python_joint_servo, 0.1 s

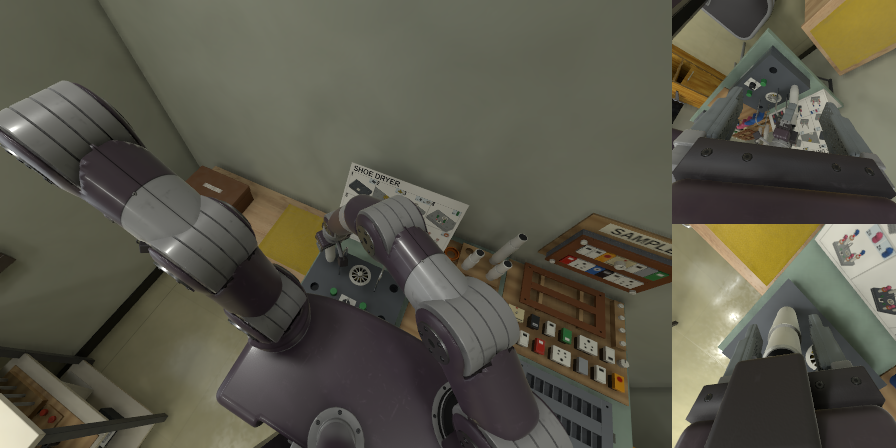R joints -55 57 23 69 0 15 1, 364 239 176, 16 22 -96, 81 -58 0, 60. L joints 85 18 22 114 22 49 -158, 144 436 353, 25 -37 -90, 82 57 -1, 94. Torso joints 888. Base. Camera 2 35 969, 47 24 -85, 45 -89 0
right.servo_j([-0.952, 1.003, 0.408, 1.198, -0.007, 0.260, 0.009])
right.gripper.move(0.060)
left.servo_j([1.485, 0.316, 0.378, 1.992, 0.380, 0.859, -2.753])
left.gripper.move(0.094)
torso.move(0.888)
base.move(0.000, 0.000, 0.000)

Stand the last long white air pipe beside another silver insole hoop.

right.servo_j([-0.953, 0.984, 0.408, 1.210, -0.008, 0.267, 0.011])
